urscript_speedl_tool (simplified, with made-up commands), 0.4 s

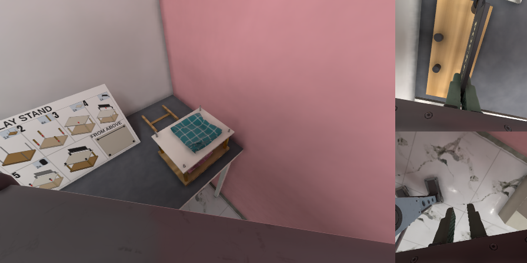R 315 887 -127, 0 100 0, 99 0 -15, 22. L -796 457 106, 0 100 1, 67 1 -74, 4. Base. Head 8 50. Camera 1389, 0 77 64, 100 0 0

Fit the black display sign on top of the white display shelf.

right: speedl(in_tool([0.000, 0.000, 0.000, 0.00, 0.00, 0.00]), a=5)
right: rq_move(204)
left: speedl(in_tool([0.111, 0.155, -0.131, 0.00, 0.00, 0.00]), a=5)
left: rq_move(255)
set_base([0.000, 0.000, 0.000])
set_head([0.00, 0.00])
